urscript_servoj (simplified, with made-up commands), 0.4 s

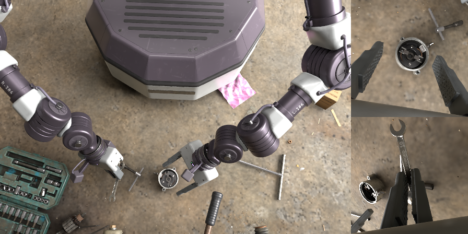R joints 45 40 -81 89 -33 -27 -49, 517 -144 46, 37 33 -87, -23 -87 -42, 8. L joints 39 29 -70 83 -32 -17 -132, 515 17 58, 31 -58 -75, -87 -49 3, 80. Torso joints 93. Camera 609 26 943, -30 -1 -95, -5 100 0
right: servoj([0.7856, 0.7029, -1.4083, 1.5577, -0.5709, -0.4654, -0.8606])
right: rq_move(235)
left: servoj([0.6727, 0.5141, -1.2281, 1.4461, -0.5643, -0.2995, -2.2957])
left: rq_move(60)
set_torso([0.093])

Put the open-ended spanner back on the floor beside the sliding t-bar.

right: servoj([0.8693, 0.6311, -1.4881, 1.4848, -0.6540, -0.6362, -0.9754])
right: rq_move(255)
left: servoj([0.6388, 0.5480, -1.2329, 1.4327, -0.4836, -0.1724, -2.4105])
